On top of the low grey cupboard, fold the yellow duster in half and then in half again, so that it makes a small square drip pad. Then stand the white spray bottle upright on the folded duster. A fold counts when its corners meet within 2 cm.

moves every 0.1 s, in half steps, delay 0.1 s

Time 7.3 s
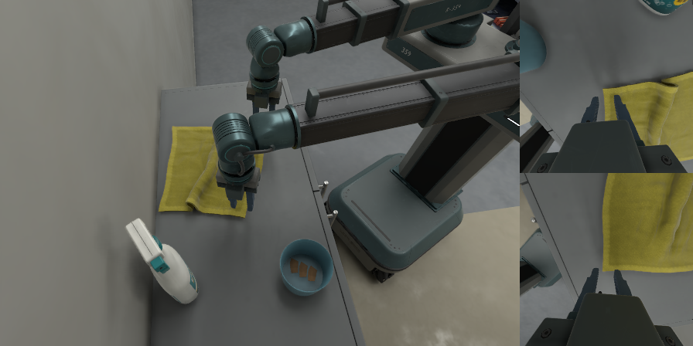C556 R498656398500600500402500522028e521594408 L484656336500600500402500521028e509594342

R502544499e497544499 L502544499e498544501
R503538501e497542499 L503538501e500542500
R503524501e497526499 L502522499e500526500
hold
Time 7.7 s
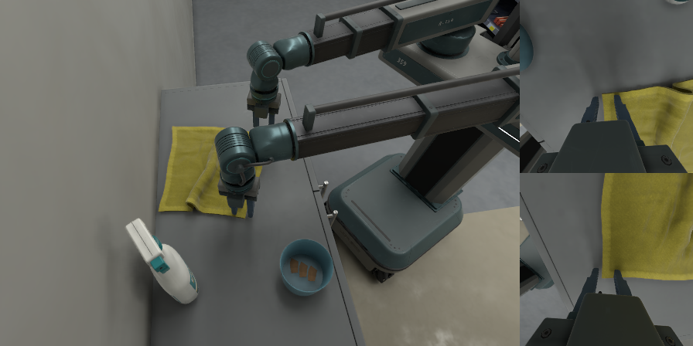C556 R498665398500600500402500522028e521602408 L484665336500600500402500521028e508602341

hold
R500500500501500497500
hold
hold
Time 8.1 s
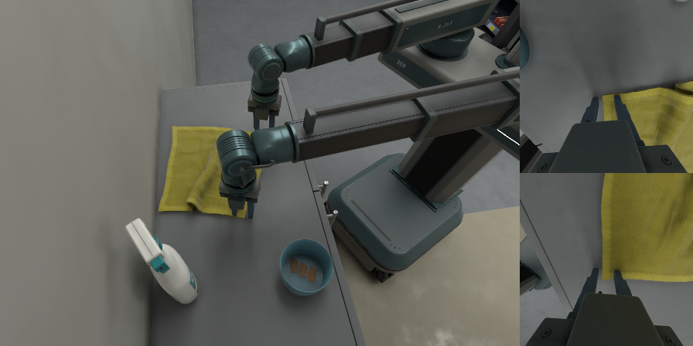C556 R498665398499600500402499522028e521602408 L484665336499600500402499521029e509602341

R500500500499500498492 L500500500499500498492
R498500501499500498484 L498500501499500498484
R496500501
R496500501500500500479 L496500501499500498479
R494500500 L496500501
